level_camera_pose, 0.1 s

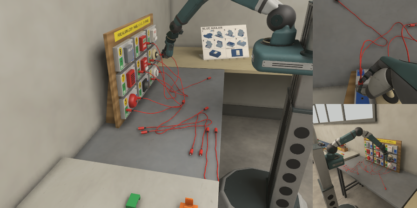R 28 438 1620, -50 45 74, 11 88 -46, 3, tips 16 34 124, 16 59 125, 7 45 64. Base. Camera 1442, -2 45 89, 100 4 0
R507609655450545574511588454003t500500500i500500500m500500500 B500500500

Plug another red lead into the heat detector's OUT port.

R507609655450545574510588454000t501506499i501494498
